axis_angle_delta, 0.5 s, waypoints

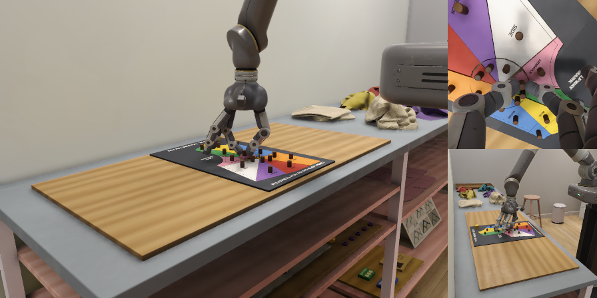R 603 37 49, 3 3 -100, 77 64 4, 6, tips 0 -16 175, 30 95 176, 0 13 178, -30 94 177. Base. Camera -153 670 315, 77 -58 -26, -60 -80 -3

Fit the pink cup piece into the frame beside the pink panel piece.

position: -0.1 -0.1 -0.2; rotation: 0.00 -0.01 -1.00 1.6; gripper: 0.0; thumb: 0.0 0.8 -0.3; index: 0.0 0.0 0.0; middle: 0.0 -1.4 -0.6; ring: 0.0 0.0 0.0
base: 0.0 0.0 0.0
